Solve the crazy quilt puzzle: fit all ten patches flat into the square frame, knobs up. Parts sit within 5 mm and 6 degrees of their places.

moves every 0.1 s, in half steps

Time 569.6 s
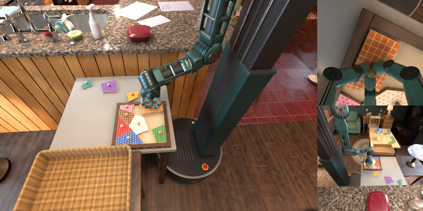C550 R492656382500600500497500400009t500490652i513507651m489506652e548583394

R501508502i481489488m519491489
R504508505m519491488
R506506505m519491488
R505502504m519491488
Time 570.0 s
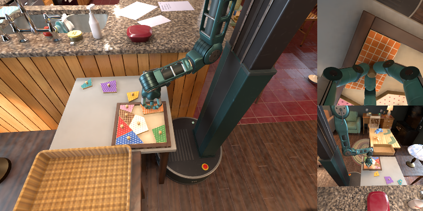C550 R492658383500600500497500400009t500490652i513507651m489506652e548583394

R502502503m519491488
Rm519491488
Rm519491488
Rm519491488
Rm519491488
Rm519491488
Rt500510495i485492492m515493492
Rt500503498i495497497m505498497
Rt500499500i501500500m499500500
Rt500499500
R500502500t500498500i501501500m499501500
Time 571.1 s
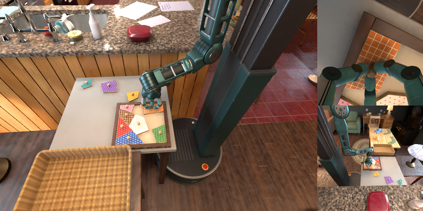C550 R492658383500600500497500400012t500488652i514508652m487507652e549583395

Rt500498500i502501500m499501500
Rt500494500i504503500m497502500
Rt500494500m496502499
Rt500495500m497502500
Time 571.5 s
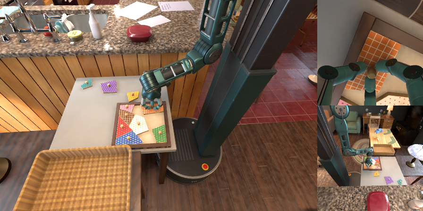C550 R492658383500600500497500400020t500483652i518510652m484509652e549583394

Ri500500501
R500496500t500496501i502501501m497502501
R500482500500502500500
R498466504
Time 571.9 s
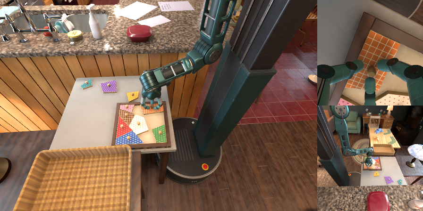C550 R492656383500600500497500400027t500478653i519511653m481511652e549583395

R487456512500508500500
R474456522500516500500t500499500
R458468534500524500500
R448482543500528500500
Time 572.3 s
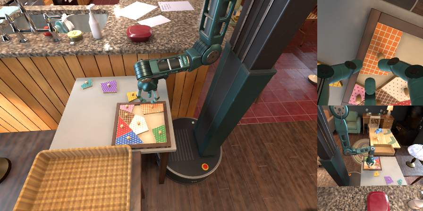C550 R487648388500600500485500401029t500477653i520512653m481511653e546583393

R444492549500532500500
R444498549500534500500
R444500546502532499500
R448500543503530500500
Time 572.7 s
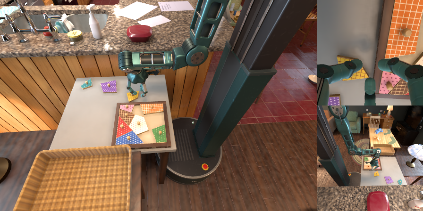C550 R474647398500600499461499408029t500477653i520512653m481511653e533583391

R454500539501526502500
R460500534501522502500
R469504525501518502500
R479508518500512500500
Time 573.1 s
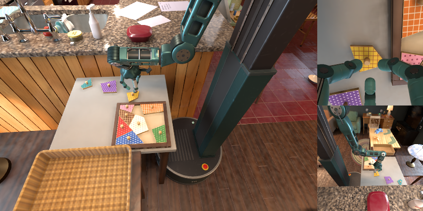C550 R466647406500600499446499416029t500477653i520512653m481511653e522580392

R490504510500506500500
R497500502
hold
hold
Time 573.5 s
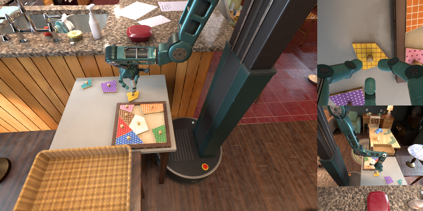C550 R464648407500600499444499417029t500477653i520512653m481511653e520580392

R500514497
R499528498502500499500
R500536500
R500538500t500504500i497498500m503498500
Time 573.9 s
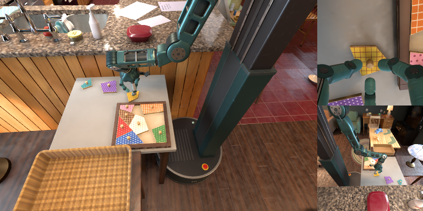C550 R464654407500600500444500417029t500477653i520512653m481511653e518579392

R500534500t500506500i495497500m505497500
R498526501t500506500
R500520500t500506500i495497500m505497500
R500514500t500506500i495497500m505497500
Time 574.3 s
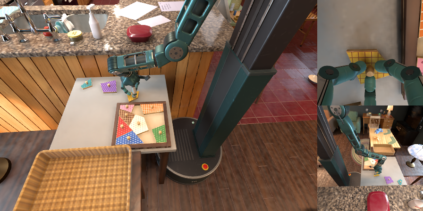C550 R464659407500600500444500417017t500484653i515509653m485508653e516579392

Rt500506500i495497500m505497500
Rt500506500i495497500m505497500
Rt500504498i494496497m506497497
Rt500510494i486492491m513492491
